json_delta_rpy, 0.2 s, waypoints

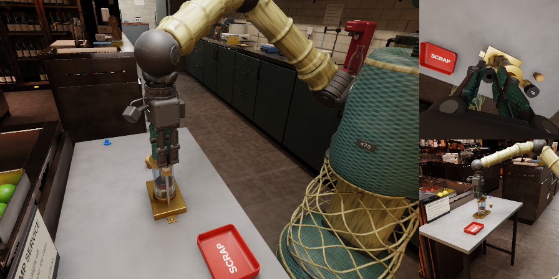R 837 -209 189, 0 0 -100, -12 -99 0, 25. Base. Camera 1037 231 496, -53 -70 -48, -81 59 3

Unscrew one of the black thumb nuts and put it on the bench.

{"arm": {"position": {"x": 37.1, "y": 4.4, "z": 30.0}, "rotation": {"roll": -0.3, "pitch": 0.1, "yaw": -12.2}, "grip": 0.00}, "base": {"forward": 0.1, "left": 0.0, "turn_left": 0.0}}
